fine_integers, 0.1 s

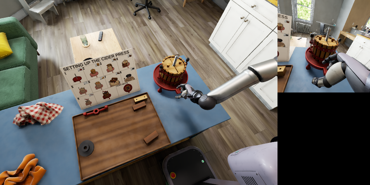R 491 56 168, 36 44 -82, 81 -59 3, 33, tips 12 8 104, 13 71 106, 5 37 63, -8 34 55. Base. Camera 208 403 850, 46 -18 -87, -36 -93 0
49073,5577,16779,-24790,-12800,-7950,3289,1248,827,10438,1297,7089,10569,504,3664,6258,-827,3405,5545,0,0,0

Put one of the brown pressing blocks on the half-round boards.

45958,9832,15129,-23144,-14731,-7445,3289,1254,822,10438,1300,7108,10569,502,3665,6269,-828,3403,5500,-6,-2,0
